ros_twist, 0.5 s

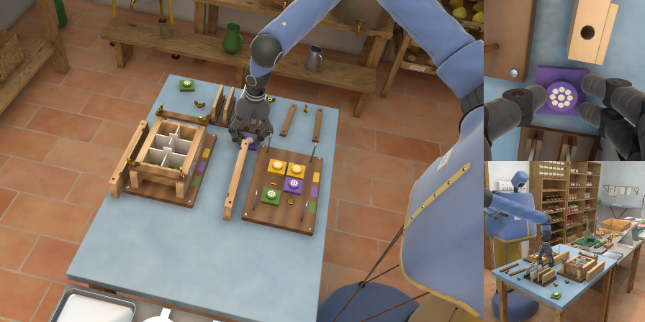R 702 -157 13, 0 0 -100, 95 30 0, 32, tips 0 -29 177, 15 26 178, -15 25 178. Base. Camera 421 877 1108, 18 -64 -75, -93 -37 9

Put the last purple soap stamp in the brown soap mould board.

twist: {linear: {x: -0.032, y: 0.033, z: 0.198}, angular: {x: 0.01, y: -0.01, z: 0.35}}
gripper: {position: 0.017}
thumb: {thumb_x: 0.000, thumb_y: 0.000, thumb_z: 0.000}
index: {index_x: 0.000, index_y: -0.002, index_z: 0.000}
middle: {middle_x: 0.000, middle_y: -0.002, middle_z: -0.001}
cmd_vel: {linear: {x: 0.000, y: 0.000}, angular: {z: 0.000}}
